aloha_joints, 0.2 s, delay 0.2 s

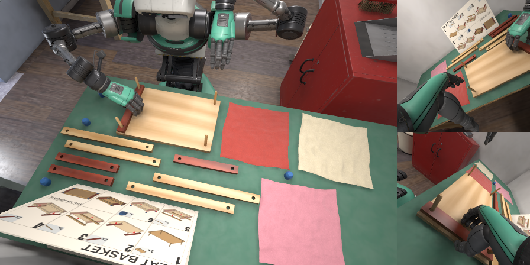R joints 124 52 -80 99 121 -76 -39, 557 -110 838, -1 0 -100, 4 100 0, 44, tips 15 17 124, 21 76 125, 4 76 126, -12 77 122, -27 79 109. L joints 158 68 -73 128 105 -105 63, 412 199 998, 0 0 -100, -100 0 0, 96, tips 15 12 123, 21 -106 124, 4 -106 125, -13 -107 122, -28 -104 102. Torso joints 41. Base. Camera 1012 198 1511, -48 -4 -88, -10 99 1
[2.766, 1.182, -1.279, 2.237, 1.838, -1.841, 1.096, 1.00, 0.015, 0.012, 0.123, 0.021, -0.106, 0.124, 0.004, -0.106, 0.125, -0.013, -0.107, 0.122, -0.028, -0.104, 0.102, 2.156, 0.900, -1.405, 1.720, 2.104, -1.322, -0.684, 0.46, 0.015, 0.017, 0.124, 0.021, 0.076, 0.125, 0.004, 0.076, 0.126, -0.012, 0.077, 0.122, -0.027, 0.079, 0.109, 0.041, 0.000, 0.000, 0.000]

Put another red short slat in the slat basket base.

[2.709, 1.155, -1.305, 2.179, 1.761, -1.798, 1.036, 0.91, 0.015, 0.004, 0.125, 0.021, -0.100, 0.125, 0.004, -0.100, 0.126, -0.012, -0.098, 0.122, -0.028, -0.101, 0.104, 2.189, 0.880, -1.374, 1.686, 2.124, -1.373, -0.665, 0.45, 0.015, 0.017, 0.124, 0.021, 0.076, 0.125, 0.004, 0.076, 0.126, -0.012, 0.077, 0.122, -0.027, 0.079, 0.109, 0.041, 0.000, 0.000, 0.000]
